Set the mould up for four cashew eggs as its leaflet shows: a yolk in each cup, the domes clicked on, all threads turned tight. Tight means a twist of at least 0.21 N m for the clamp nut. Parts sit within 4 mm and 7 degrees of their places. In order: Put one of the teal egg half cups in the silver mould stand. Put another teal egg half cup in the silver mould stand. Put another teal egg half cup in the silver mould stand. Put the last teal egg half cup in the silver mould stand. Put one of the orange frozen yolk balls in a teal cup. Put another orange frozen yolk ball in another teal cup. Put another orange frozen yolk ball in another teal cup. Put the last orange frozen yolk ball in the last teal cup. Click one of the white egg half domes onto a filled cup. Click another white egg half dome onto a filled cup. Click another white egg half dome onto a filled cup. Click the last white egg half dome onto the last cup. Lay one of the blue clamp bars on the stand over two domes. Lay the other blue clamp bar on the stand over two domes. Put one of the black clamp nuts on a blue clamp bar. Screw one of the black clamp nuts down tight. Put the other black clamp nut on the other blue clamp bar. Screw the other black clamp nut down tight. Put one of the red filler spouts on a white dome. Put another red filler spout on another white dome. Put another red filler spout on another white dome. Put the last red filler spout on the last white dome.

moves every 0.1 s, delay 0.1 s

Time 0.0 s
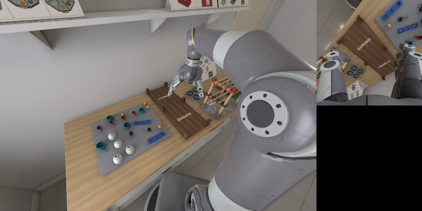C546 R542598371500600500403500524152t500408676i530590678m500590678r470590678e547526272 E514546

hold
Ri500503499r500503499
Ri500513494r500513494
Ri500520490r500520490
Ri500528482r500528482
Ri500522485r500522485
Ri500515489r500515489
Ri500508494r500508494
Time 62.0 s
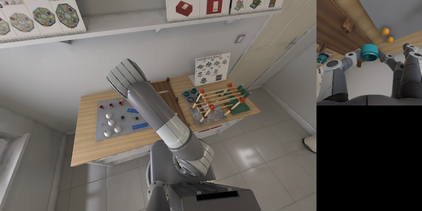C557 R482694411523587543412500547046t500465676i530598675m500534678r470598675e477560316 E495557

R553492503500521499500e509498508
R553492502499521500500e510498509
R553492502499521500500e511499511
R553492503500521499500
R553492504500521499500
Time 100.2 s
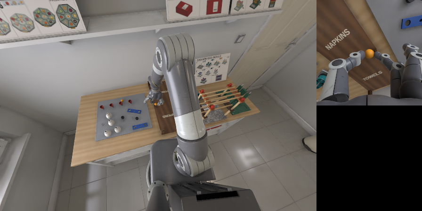C557 R501694388500600500411500545022t500477676i530597675m500522678r470598675e518547330 E495557

R537483533500517499500
R540485532500518500500
R542487530500518500500
R544489528500518500500
R544491525500518500500
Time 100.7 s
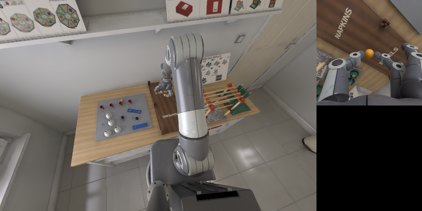C557 R523686406500600500431500573022t500477676i530594676m500522678r470598676e526549334 E495557

R546494522500518500500
R547497519501518500500
R548498517501518500500
R549500514500518499500
R550503512500518499500
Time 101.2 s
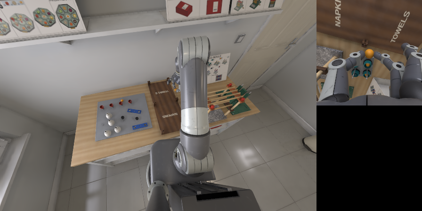C557 R549683417500600500461500592022t500477676i530594676m500522678r470598676e535555341 E495557

R551506509501518500500
R553507507501518500500e518515511
R554507506500518500500
R551508506500517500500
R552509505501517500500
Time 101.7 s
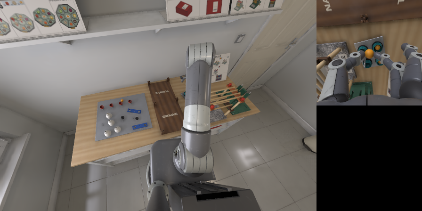C557 R578687421500600499495501600022t500477676i530594676m500522678r470598676e547564347 E495557

R553509504501518500500
R552509504501517499500
R547509504500516499500
R536510503500512500500
R524510502501508500500
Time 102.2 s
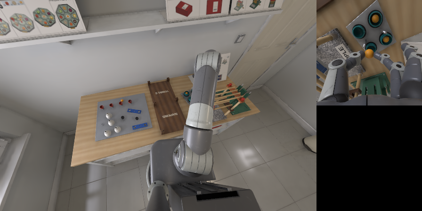C557 R606692424500600499528501596022t500477676i530594676m500522678r470598676e560577351 E495557

R512506501
hold
R499500500
hold
R500501500
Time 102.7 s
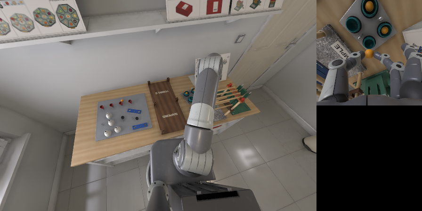C557 R610694424500600500532500595022t500477676i530594676m500522678r470598676e562579352 E495557

R500508500
R501517499
R501526499
R501531500
R500528500
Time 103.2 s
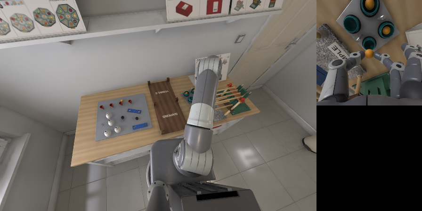C557 R611703424500600500532500595022t500477676i530594676m500522678r470598676e563585354 E495557

R500521500
R499514500
R500510500
R500505500
hold
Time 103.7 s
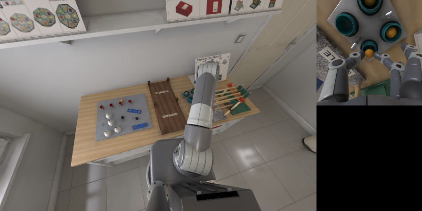C557 R611713424500600500532500595022t500477676i530594676m500522678r470598676e564590355 E495557

hold
hold
hold
R500499500t500503499m500495498
R500498500t500499500m500499500
R500498500t500498500m500502500
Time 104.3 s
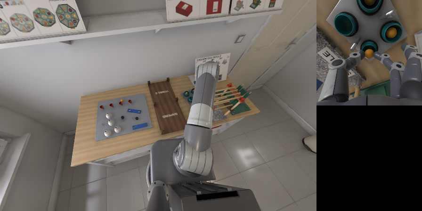C557 R611713424500600500532500595022t500476676i530594676m500522678r470598676e564590355 E495557

R500497500t500497500m500503500
R500490500t500496500m500504500
R499481500t500493500i500509496m500506500r500508496
R496472499500501500500i500519490r500515491
R490466499i500518490m500504500r500515491
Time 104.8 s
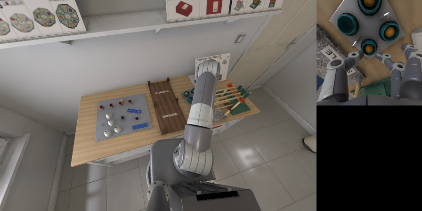C557 R610706424500600500532500595033t500471676i530598674m500528678r470602674e563584354 E495557

R477467498500502501500i500516490r500512492
R464473497500504502500i500513491r500510492e476474494
R454482497500505503500i500511492r500507494e472477494
R449490497500505503500i500507494
R449493496500505503500i500503497
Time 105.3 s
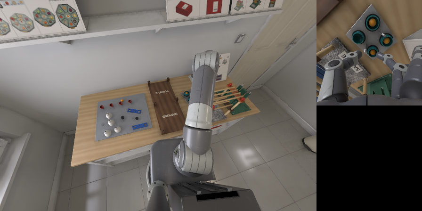C557 R592692423497600502538499592039t500468676i530622659m500530678r470616664e550569350 E495557

R449494496501505503500
R448495496501505503500i500504496
R447496496500505503500
R448498496501505503500
R449500496501505503500
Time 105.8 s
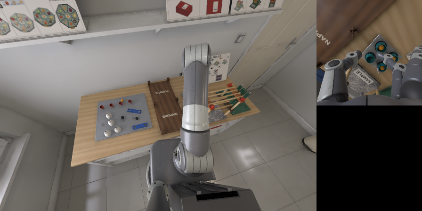C557 R563689421493600504548500588039t500468676i530621660m500530678r470616664e536560345 E495557

R448501496501505503500
R448501496501505503500
R448502496501505502500
R448503496502505502500e473497493
R448504496502505503500e474498492
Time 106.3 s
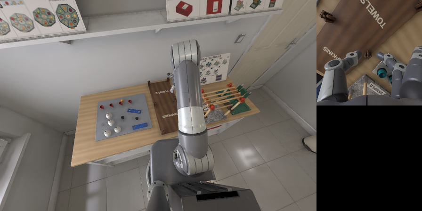C557 R534690419489599508556500583039t500468676i530621660m500530678r470616664e522557340 E495557

R448504496502505503500
R448505496502505502500
R448505496502505502500
R448505496502505503500
R448505496502505503500
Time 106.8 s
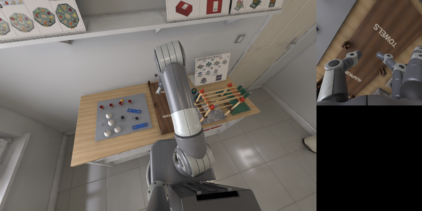C557 R505693417485598513565500576039t500468676i530621660m500530678r470616664e508557336 E495557

R449505496502505502500
R448505496502504502500
R448505496502505503500
R449505496502505502500
R448505496503505502500
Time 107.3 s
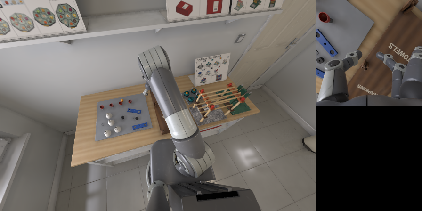C557 R476695415483597517572500570039t500468676i530621660m500530678r470616664e494561331 E495557

R447505495503505502500
R448505495503505502500
R449505497503505502500
R448505496502505502500
R448505496502505502500
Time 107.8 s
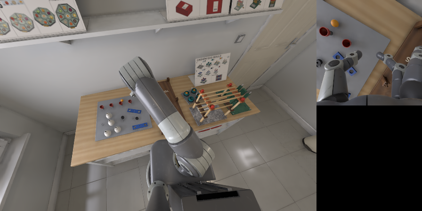C557 R446698413481595523578500562039t500468676i530621660m500530678r470616664e477569324 E495557

R448505496503505502500
R449505496504505502500e470523481
R449505495503505502500e472525482
R451505496503504502500e475527483
R463507497503503502500
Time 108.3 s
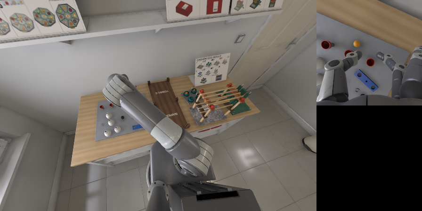C557 R418701411481594529584500554039t500468676i530621660m500530678r470616664e462583314 E495557

R475509498502503501500
R488506499
hold
hold
hold
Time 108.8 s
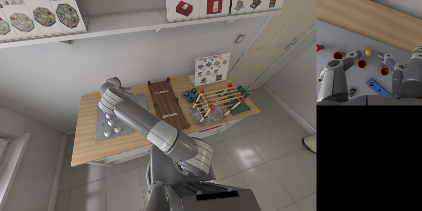C557 R408704410481593532586500551039t500468676i530621660m500530678r470616664e458588312 E495557

hold
hold
R500506500
R500514500
R501520500
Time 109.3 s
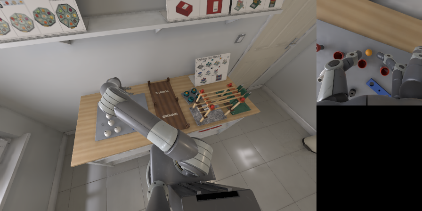C557 R408706410481593532586500551039t500468676i530621660m500530678r470616664e458590313 E495557

R501522501
R501523500
R500522499
R499517500
R500512500
